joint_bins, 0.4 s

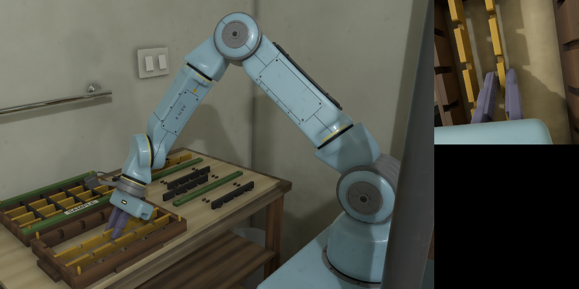R joints -6 44 27 109 39 24 66, 502 325 42, -1 59 -80, 100 1 0, 14. Torso joints 520. Base. Camera -173 700 500, 64 -69 -33, -73 -68 -1

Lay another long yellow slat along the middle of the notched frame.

125 115 120 124 118 146 134 74 128 128 128 128
